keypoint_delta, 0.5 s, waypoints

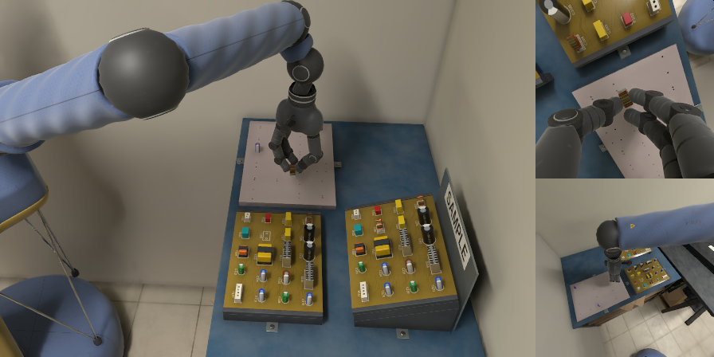R 68 828 974, -4 100 -1, -85 -3 52, 3, tips 0 -13 177, 15 14 179, -15 10 177. Base. Camera 928, 0 67 74, 100 0 0

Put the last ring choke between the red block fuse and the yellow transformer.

R451506380492500498500500494t500502499i500496499m500500500 B500500500
